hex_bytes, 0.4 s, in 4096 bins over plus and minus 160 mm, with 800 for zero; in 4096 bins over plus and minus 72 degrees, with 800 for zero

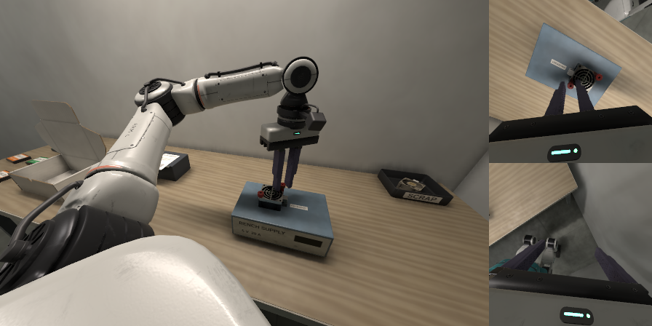R 448 94 -156, 0 100 0, 58 0 -81, 128. L 103 272 355, 0 100 0, -94 0 -33, 25. Base. Head 54 30. Camera 400, 0 50 86, 100 0 0

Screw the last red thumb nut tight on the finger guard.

8008008008008008000008018018017FF805263CD2800800800800800
